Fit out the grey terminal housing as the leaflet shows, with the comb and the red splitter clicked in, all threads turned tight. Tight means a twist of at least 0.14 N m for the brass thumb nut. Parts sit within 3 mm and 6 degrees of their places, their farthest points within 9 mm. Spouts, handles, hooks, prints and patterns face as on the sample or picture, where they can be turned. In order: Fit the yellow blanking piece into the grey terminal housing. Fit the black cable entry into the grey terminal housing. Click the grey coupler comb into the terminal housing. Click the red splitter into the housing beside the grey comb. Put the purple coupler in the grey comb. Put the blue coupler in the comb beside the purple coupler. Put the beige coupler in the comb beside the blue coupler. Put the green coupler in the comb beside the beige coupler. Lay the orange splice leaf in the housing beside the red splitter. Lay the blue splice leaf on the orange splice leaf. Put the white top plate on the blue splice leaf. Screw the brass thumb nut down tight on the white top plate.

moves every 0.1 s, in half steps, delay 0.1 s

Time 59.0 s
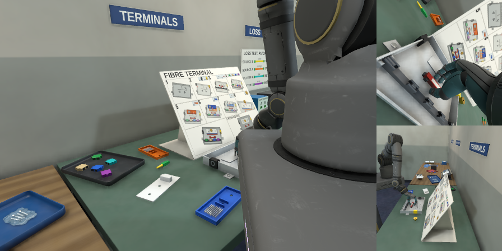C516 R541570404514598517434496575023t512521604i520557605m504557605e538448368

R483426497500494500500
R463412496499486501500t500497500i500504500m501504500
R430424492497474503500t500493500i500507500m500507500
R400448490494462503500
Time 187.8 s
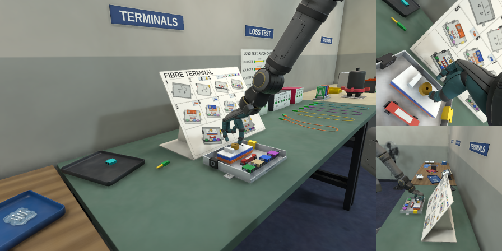C516 R532561419500600500434500575022t510513604i513561605m505537561e582451365

R492502483t506501501
R488502484t505504500
R486502485t505505500
R483502488t504507500
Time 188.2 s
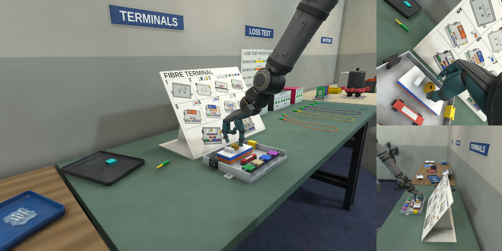C516 R531561417500600500433500575025t513511605i513561605m505537561e581451364

R482500492t503508500
R480500497t501508499
R480500499t500508499
R481500504t499508499
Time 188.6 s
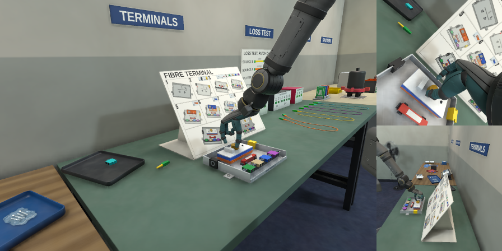C516 R529561415500600500433500575022t516514605i513561605m505537561e579450364

R483502508t498508499
R485502511t497507499
R487500512t496505499
R492500515
